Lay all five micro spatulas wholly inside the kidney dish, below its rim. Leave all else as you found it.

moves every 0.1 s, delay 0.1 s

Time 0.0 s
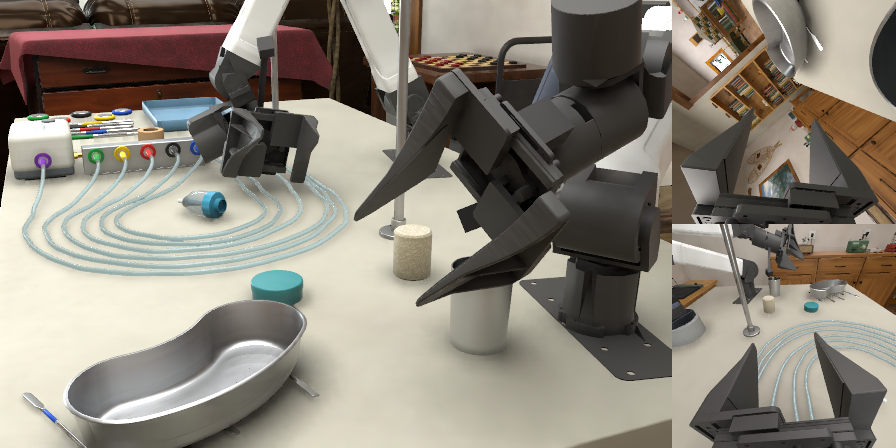C519 R487550483535518408409483462075 L509545367417533455555563445075

hold
L504507502503499494500
L512517505507498485500
L518517508512499473500
L523506510515503461500
L516493504517508454500
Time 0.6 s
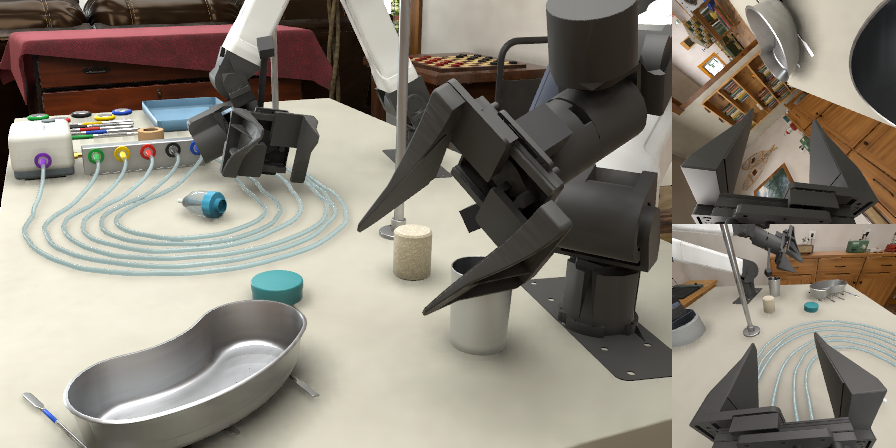C519 R487550483535518408409483462075 L511548369422546457563560450075

L504485494517513451460
L484492484516516454460
L464507476515518460468
L455522475513516469500
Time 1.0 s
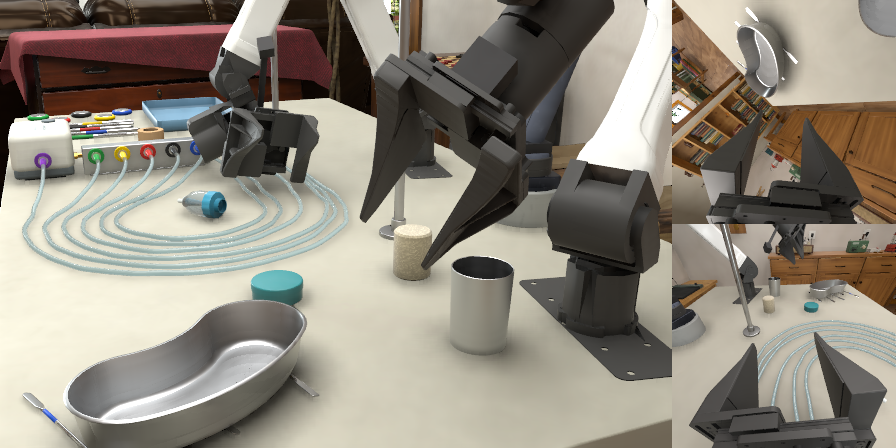C519 R487550483535518408409483462075 L506542365443579476576539449035

L454533476510513477500
L462533482506509485500
L471529489504507490500
L479520493502505493500
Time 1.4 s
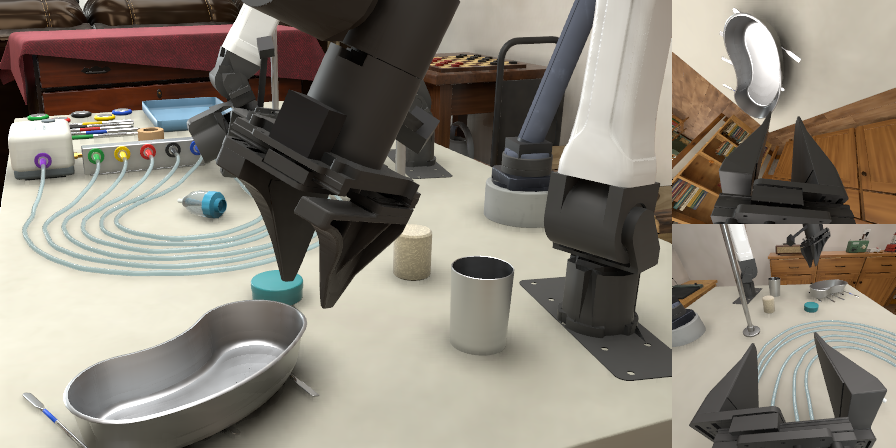C519 R487550483535518408409483462075 L493550358460591491578529444032

L485512495501504496500
L489506496
hold
L495500497
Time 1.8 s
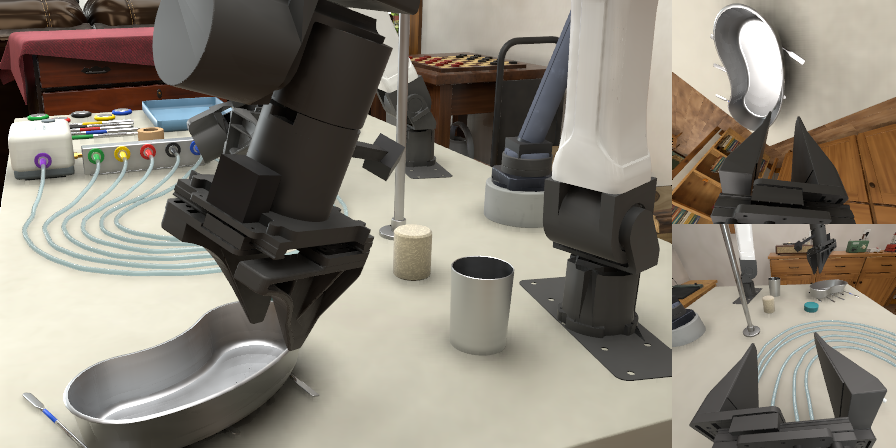C519 R487550483535518408409483462075 L489556357466594496577526442032

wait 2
L492503497500501502500
L488507498501501504500
L484518499502501505500
L482529501503500504500
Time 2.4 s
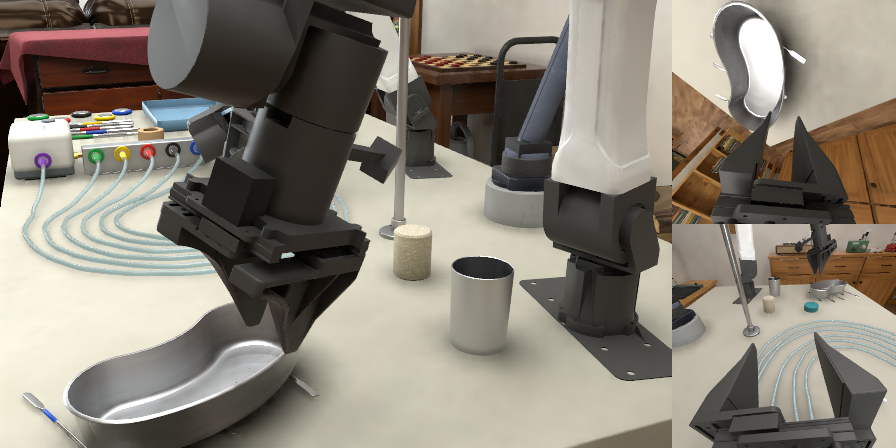C519 R487550483535518408409483462075 L488556357465594496577527442032

L486539504504500501500
L491543507505500498500
L494536508504500498500
L496525506503500499500
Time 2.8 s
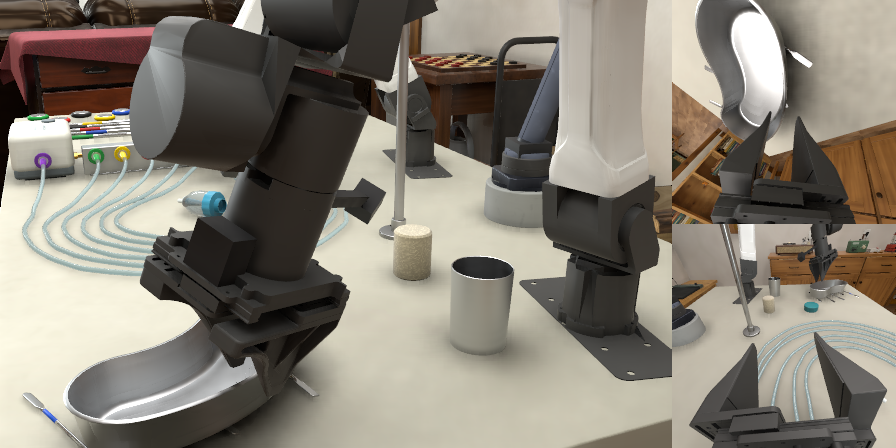C519 R487550483535518408409483462075 L485567357465594499577528443032

hold
hold
hold
L499507505502500499468
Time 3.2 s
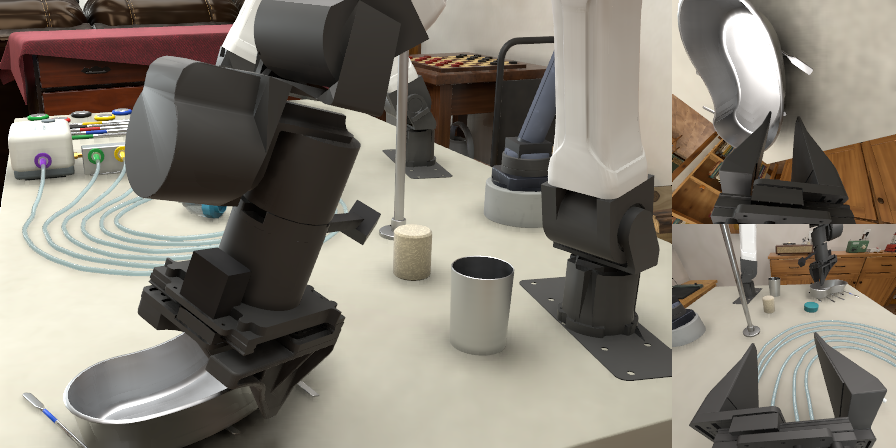C519 R487550483535518408409483462075 L484568357465594499577528443032

hold
hold
L500507505
hold
